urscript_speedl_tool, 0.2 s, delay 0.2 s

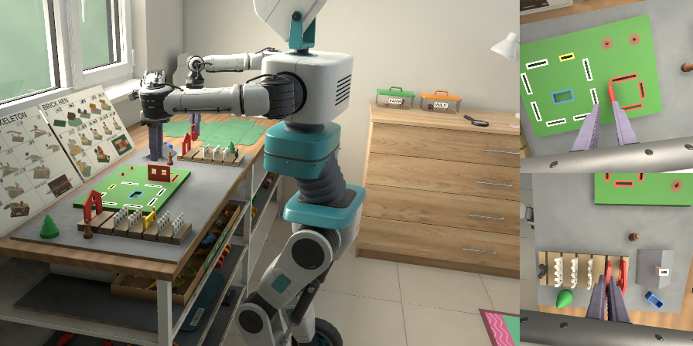R -232 507 1869, 0 100 0, -96 0 28, 5. L -323 521 1556, -1 100 0, 22 0 98, 24. Base. Camera 641, 2 34 94, 100 -5 0

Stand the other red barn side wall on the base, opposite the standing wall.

speedl(in_tool([0.163, -0.019, -0.008, 0.00, 0.01, 1.02]), a=5) # right
rq_move(255) # right
speedl(in_tool([-0.013, -0.236, -0.035, -0.01, 0.01, 1.09]), a=5) # left
rq_move(206) # left
set_base([0.000, 0.000, 0.00])
